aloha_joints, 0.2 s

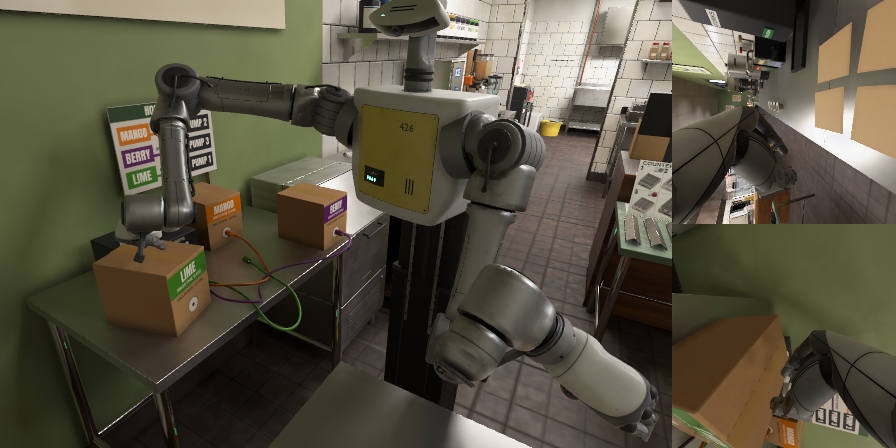R joints 89 58 -117 108 75 -102 110, 547 -428 234, -59 -39 -71, 55 -83 0, 20, tips 14 25 134, 16 76 135, 7 46 80, -11 43 71. L joints 19 4 32 117 -72 -114 -7, 293 536 275, -69 14 -71, -19 -98 -1, 14, tips 15 -30 134, 17 -72 135, 7 -47 80, -11 -43 71. Torso joints 864. Base. Camera 826 559 709, -63 -66 -41, -73 68 2
[0.332, 0.068, 0.550, 2.037, -1.260, -1.987, -0.123, 0.13, 0.015, -0.030, 0.134, 0.017, -0.072, 0.135, 0.007, -0.047, 0.080, -0.011, -0.043, 0.071, 1.561, 1.006, -2.050, 1.882, 1.316, -1.781, 1.913, 0.20, 0.014, 0.025, 0.134, 0.016, 0.076, 0.135, 0.007, 0.046, 0.080, -0.011, 0.043, 0.071, 0.864, 0.000, 0.000, 0.000]

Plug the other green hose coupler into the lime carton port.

[0.333, 0.067, 0.550, 2.036, -1.260, -1.987, -0.122, 0.13, 0.015, -0.030, 0.134, 0.016, -0.072, 0.135, 0.007, -0.047, 0.081, -0.011, -0.043, 0.071, 1.562, 1.120, -2.098, 2.117, 1.257, -1.796, 1.999, 0.16, 0.015, 0.031, 0.133, 0.017, 0.070, 0.134, 0.007, 0.047, 0.079, -0.011, 0.043, 0.071, 0.865, 0.000, 0.000, 0.000]
